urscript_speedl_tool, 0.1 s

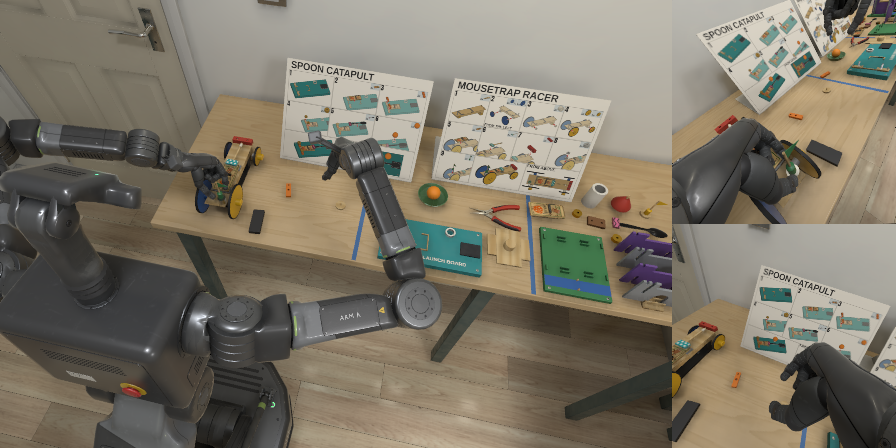R -2 815 712, -40 91 8, 21 0 98, 19, tips 15 23 124, 15 71 126, 6 43 74, -10 41 66, -22 40 59. L -296 909 714, 28 93 -25, -67 0 -74, 14, tips 15 -26 124, 15 -68 126, 6 -43 72, -9 -41 64, -22 -39 58. Base. Camera 1023, 2 83 56, 100 -2 0

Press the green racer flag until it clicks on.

speedl(in_tool([0.000, 0.000, 0.000, 0.00, 0.00, 0.00]), a=5) # right
rq_move(205) # right
set_thumb([0.000, 0.000, 0.000]) # right
set_index([0.000, 0.000, 0.000]) # right
set_middle([0.000, 0.000, 0.000]) # right
set_ring([0.000, 0.000, 0.000]) # right
set_little([0.000, 0.000, 0.000]) # right
speedl(in_tool([0.017, 0.002, -0.103, 0.00, 0.00, 0.00]), a=5) # left
rq_move(218) # left
set_thumb([0.000, 0.000, 0.000]) # left
set_index([0.000, 0.000, 0.000]) # left
set_middle([0.000, 0.000, 0.000]) # left
set_ring([0.000, 0.000, 0.000]) # left
set_little([0.008, 0.001, 0.016]) # left
set_base([0.000, 0.000, 0.00])
